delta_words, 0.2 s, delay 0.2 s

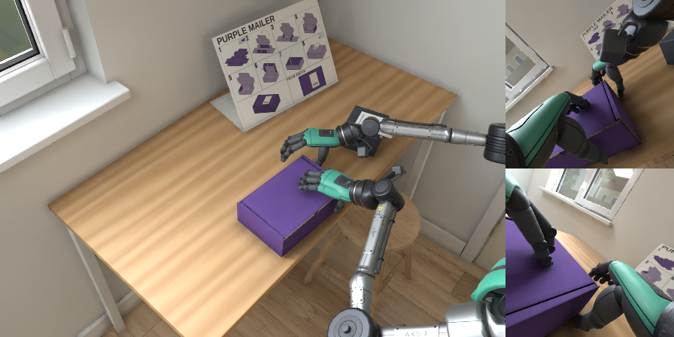R 135 970 930, -46 88 -10, -88 -45 13, 80, tips 15 0 125, 21 94 125, 4 94 125, -12 95 122, -27 94 107. L 186 949 797, -28 93 24, 70 37 -61, 94, tips 15 7 124, 21 -101 126, 4 -104 125, -12 -101 122, -27 -100 105. Base. Camera 1014, 0 73 68, 100 0 0

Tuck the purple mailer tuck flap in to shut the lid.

R right 31 up 38 away 20 cw 4 tipright 5 close 25t500513500i500486500m500486500r500485500l499486502 L left 8 up 28 near 3 tipnear 2 cw 3 tipright 1 close 28t499484500i500514500m500517500r500513500l500512504 B500500500
